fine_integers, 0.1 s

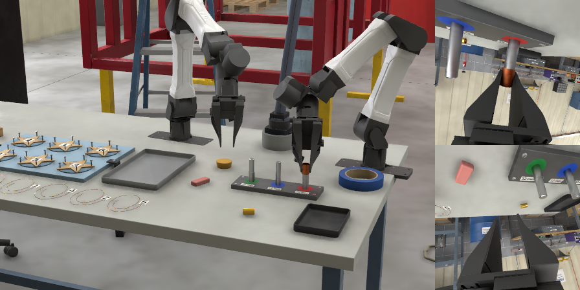R 341 -4 109, 58 30 -76, -47 88 -1, 29. L 314 196 65, 84 30 -44, -34 94 0, 18. Camera 1900 754 667, -85 -43 -31, -45 89 0
34090,-429,10935,-5895,23664,2070,2909,31367,19619,6462,-3489,20064,2172,1829

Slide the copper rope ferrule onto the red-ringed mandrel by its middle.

34086,-414,10943,-5897,23662,2072,2909,31396,19640,5080,-3559,20853,2067,1749
